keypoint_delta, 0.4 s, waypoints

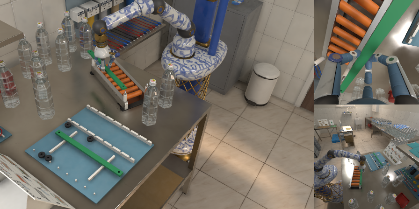R -192 1043 1457, 7 100 4, -81 8 -58, 16, tips 0 -24 146, 6 10 141, -7 10 141. Base. Camera 1200, 6 66 75, 100 -9 0

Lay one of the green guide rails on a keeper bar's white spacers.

R500509501503499498527499515t500523489i488487490m512487490 B500500500
